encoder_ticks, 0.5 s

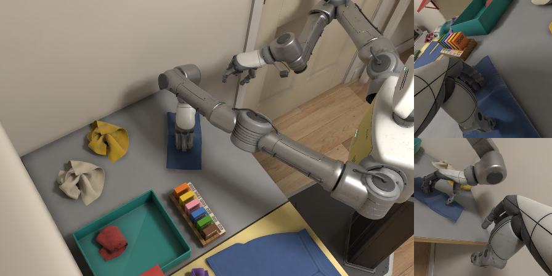R joints 51 73 -59 142 26 -64 73, 571 -184 118, 29 11 -95, 90 31 31, 34, tips 13 16 134, 16 85 136, 7 47 81, -11 43 71. L joints 95 6 -107 24 -81 106 -42, 701 35 16, 0 1 -100, 29 -96 -1, 66, tips 12 -11 134, 25 -92 135, 6 -95 135, -11 -92 131. Torso joints 577. Base. Camera 452 919 1504, 9 -52 -85, -96 -26 6
2623,2873,1378,3663,2340,1318,2884,34,13,16,134,16,85,136,7,47,81,-11,43,71,3131,2118,829,2324,1125,3258,1575,66,12,-11,134,25,-92,135,6,-95,135,-11,-92,131,577,0,0,2048

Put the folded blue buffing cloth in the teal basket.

2623,2874,1378,3662,2340,1318,2884,34,13,16,134,16,85,136,7,47,81,-11,43,71,3131,2123,832,2335,1126,3252,1582,44,13,-22,133,25,-84,135,6,-86,135,-11,-86,131,577,0,0,2048
